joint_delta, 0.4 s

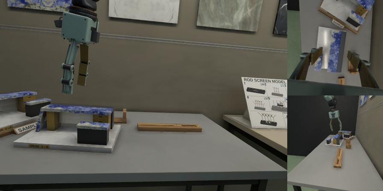R joints 35 49 85 -2 35 -26, 807 -557 1058, 15 -13 -98, -13 -98 11, 114. Torso joints 266. Camera 627 94 1151, -12 -97 -19, -99 11 7

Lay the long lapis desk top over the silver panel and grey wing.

R502436613497374504541
